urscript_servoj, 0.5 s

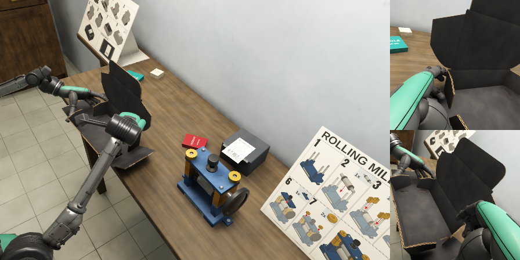R joints 65 31 -25 84 74 -83 -16, 622 -145 929, -5 25 -97, 69 71 15, 56, tips 15 -1 124, 15 95 126, 6 43 74, -10 40 66, -22 39 59. L joints 41 33 -23 99 62 -54 44, 616 94 856, 2 -79 -61, -100 -4 2, 96, tips 15 34 108, 21 -127 110, 4 -125 112, -12 -86 121, -25 -79 110. Torso joints 169. Base. Camera 377 -727 1559, 49 53 -69, 78 -62 7
servoj([1.1294, 0.5401, -0.4277, 1.4685, 1.2868, -1.4404, -0.2726]) # right
rq_move(107) # right
set_thumb([0.015, -0.001, 0.124]) # right
set_index([0.015, 0.095, 0.126]) # right
set_middle([0.006, 0.043, 0.074]) # right
set_ring([-0.010, 0.040, 0.066]) # right
set_little([-0.022, 0.039, 0.059]) # right
servoj([0.7120, 0.5789, -0.4023, 1.7233, 1.0869, -0.9360, 0.7694]) # left
rq_move(0) # left
set_thumb([0.015, 0.034, 0.108]) # left
set_index([0.021, -0.127, 0.110]) # left
set_middle([0.004, -0.125, 0.112]) # left
set_ring([-0.012, -0.086, 0.121]) # left
set_little([-0.025, -0.079, 0.110]) # left
set_torso([0.169])
set_base([0.000, 0.000, 0.0000])

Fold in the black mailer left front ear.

servoj([1.2446, 0.4288, -0.5608, 1.3844, 1.2734, -1.4984, -0.5666]) # right
rq_move(108) # right
set_index([0.015, 0.096, 0.126]) # right
set_ring([-0.010, 0.041, 0.066]) # right
servoj([0.7112, 0.5744, -0.4048, 1.7148, 1.0933, -0.9375, 0.7678]) # left
set_thumb([0.016, 0.034, 0.109]) # left
set_index([0.022, -0.127, 0.110]) # left
set_ring([-0.011, -0.087, 0.121]) # left
set_little([-0.030, -0.078, 0.111]) # left
set_base([0.000, 0.000, 0.0001])
